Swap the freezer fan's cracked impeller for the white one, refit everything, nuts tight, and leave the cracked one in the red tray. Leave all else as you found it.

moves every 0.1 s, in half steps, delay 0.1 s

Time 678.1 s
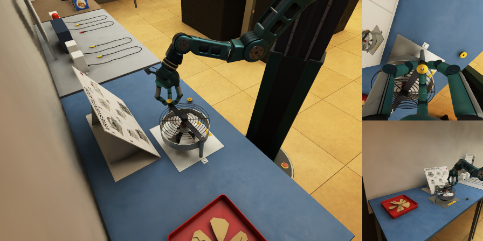C547 R481645421500600500579500562023t500478652i517510653m484509652e560596438

R498500501500382500500t500495501
R498498501500382500500t500501501i498499500m502499501
R497498499500382500500i497498501m503498501
R498498501499390498500t500505500m504498500
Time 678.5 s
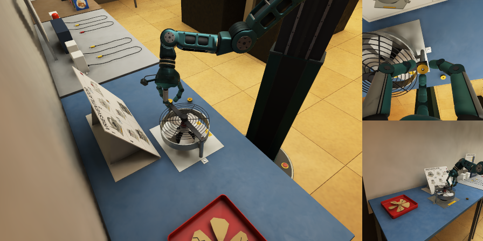C547 R481645421500600501507499600032t500474652i521512652m480512652e548587440

R500498500497428499500t500505500i496498500m505497500
Rt500505500i495497500m505497500
R502500499500494500500t500505500i495497500m501499500
Rt500502499i497498499m504498498
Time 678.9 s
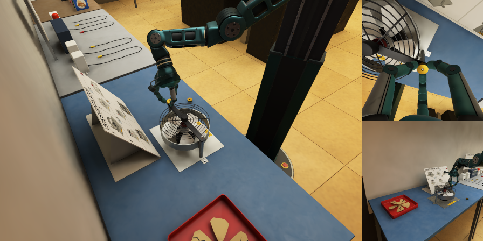C547 R480644421500600499456500590022t500480653i517510653m483510654e538576440

Rt500506497i492495495m510494495
Rt500508496i489494493m512493493
R502502499500508500500t500509496i487493493m514492493
R500500500500546500500t500508496i489494494m512493494
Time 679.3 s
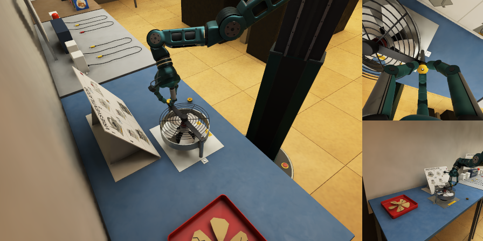C547 R480645421500600500455500589020t500482652i516509653m484509653e538576440

R500500500500590500500m511494494
R502500499500614500500t500509496i489493494m513493493
R502500499500618500500t500510495i487493493m514492492
R502500499500618500500t500511495
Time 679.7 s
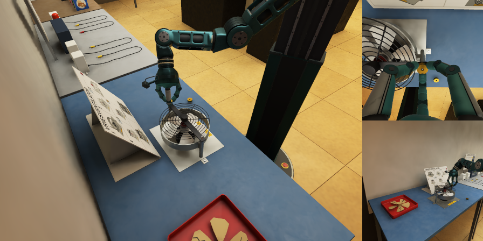C547 R480645421500600500506500600020t500481652i516509652m485509653e547586441

R502500499501618502500
R502500499501618502500
R500498500501610502500t500508497i490494495m511494495
R498498501501572502500t500503499i497498499m503498499
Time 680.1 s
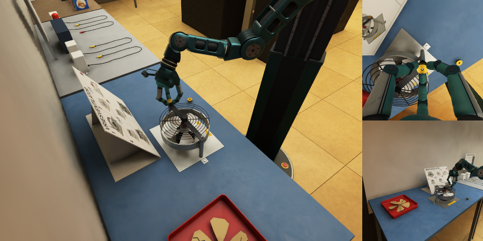C547 R481645421501600500578499563019t500481652i516509652m485509652e559596438

R498500501501524502500t500499500i499500500m499500500
R501500502501462502500t500498500i500500499m498501500
R502500504502412499500t500498500i501500499m498501500
R501500502502388499500t500498500i501501500m498501500
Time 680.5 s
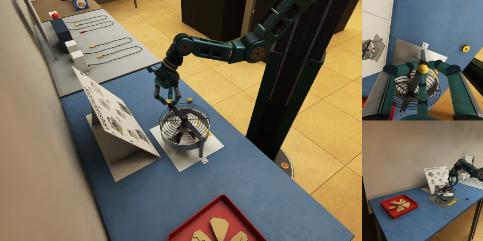C547 R480645421500600500589500546023t500480652i517510653m484509653e561597437

R497500499500382500500t500495500i504502500m495503500
R499500498498382501500t500495500
R498498501497382499500i503502500
R498498501499382498500t500499500
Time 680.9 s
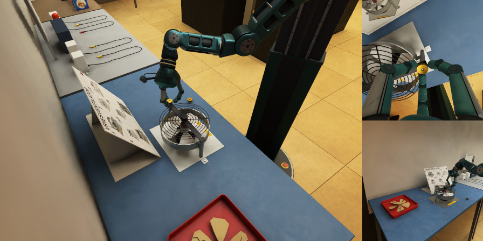C547 R481645421500600501528499596031t500475653i520511652m480512653e552590440

R498498501500390500500t500501500
R501498497500428500500
R501498497499470498500
hold
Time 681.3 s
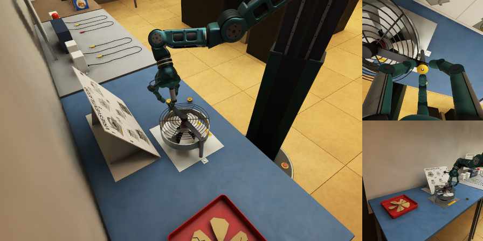C547 R480645421500600500458500591034t500474653i521512652m478512653e539577440

R501500502500500500500
hold
hold
R500500500500502500500t500503500i498499500m503498500
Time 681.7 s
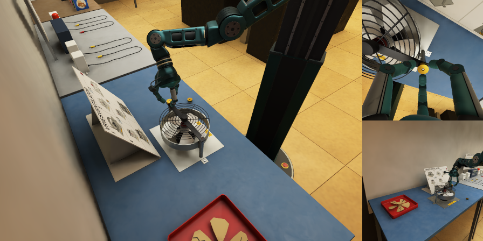C547 R481645421500600500455500589033t500475653i521512652m478512653e538576439

R499500498500504500500t500505500i496498500m505497500
R500500500500504500500t500505500
R500500500500504500500t500505500i496498500m505497500
Rt500505500i496498500m505497500
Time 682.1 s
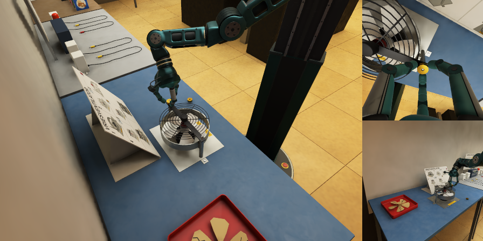C547 R480645421500600500457500590026t500479653i519511652m482510653e538576440

R500500500500506500500t500501500i496498500m505497500
R500500500500522500500t500508496i491495495m510494494
R500500500500540500500t500523486i473484480m528484479
R500500500500550500500t500536475i460477462m541476460
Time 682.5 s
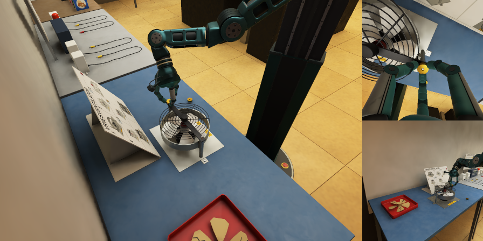C547 R480645421500600500464500593021t500481653i517510653m484509654e539578440

R500498500500552500500t500538472i457475457m543475455
R503498501500552500500i458476459
R503496501501550502500t500536474m544475455
R503496501499538503500t500535474
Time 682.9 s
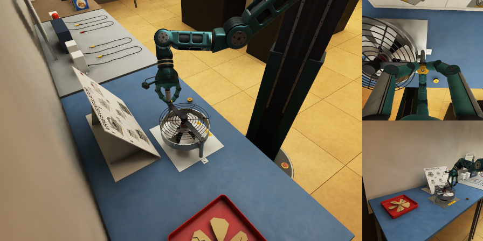C547 R480645421501600500498500600017t500484651i515509651m485509652e546585440

R503496501498526501500
R503496501500520500500
R503496501500520500500
R503496501501520502500
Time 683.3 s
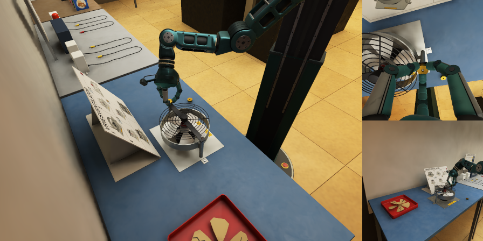C547 R480645421500600500519500598017t500484651i515509651m485509652e549588440

R503496501501520502500
R503496501500518500500
R503496501500518500500
R503496501500520500500
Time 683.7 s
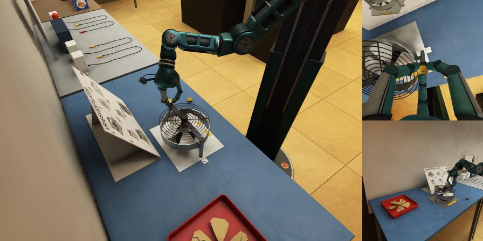C547 R480645421500600500530500595017t500484651i515508651m485509652e551590440

R504496500501520502500
R503498501500496500500
hold
R503498501500494500500
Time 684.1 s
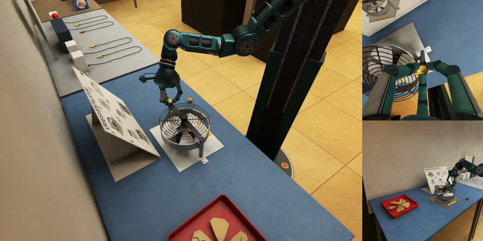C547 R480645421500600500536500593017t500484651i514508651m485509652e552591440

hold
Rt500535475i459477460m544475454
R503498501500504500500
R503498501500512500500
R503498501500520500500i459478460
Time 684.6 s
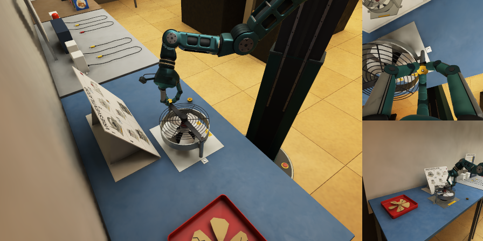C547 R480645421501600500535500594017t500484651i514508651m485509652e552590440

R503498501501526502500i459478460
R504498500501532502500i459478460
R504498498500536500500i459478460
R502498499500536500500i458478460
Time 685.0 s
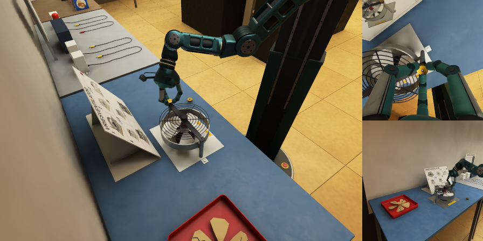C547 R480645421500600500549500587017t500484651i515508651m485509652e555593440

R501498497i459478461m544475454
R498498496501510502500i459478462m542476456
Ri460478461
Ri460478461
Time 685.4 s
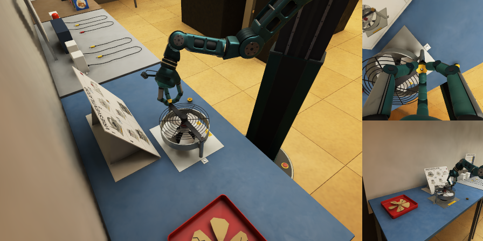C547 R481645421500600500562500578017t500481652i514508651m487507651e557594439

R497498497500504500500i460478461
R497498497500514500500t500538473i460478461
R497498497502522499500
R497498497503528501500
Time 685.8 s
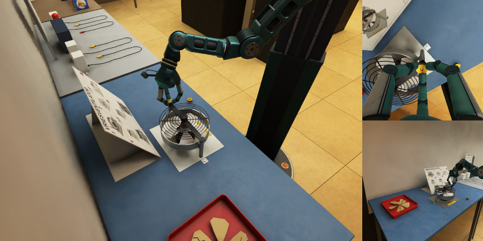C547 R481645421500600499565500576017t500481652i514508651m487507651e557595439

R497498497501532502500
R497498497500536500500
R495498498500536500500i460478462m540476457
hold
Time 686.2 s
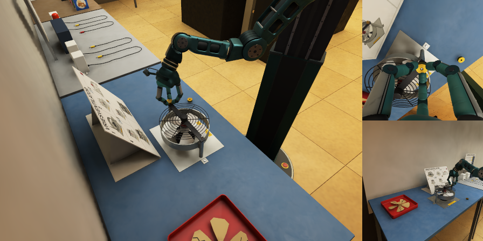C547 R481645421500600499578500562016t500481652i514508651m488507651e560596438

R495498498501512502500m540476457
Rm539475458
Rm539475458
R497500499500500500500m539475458
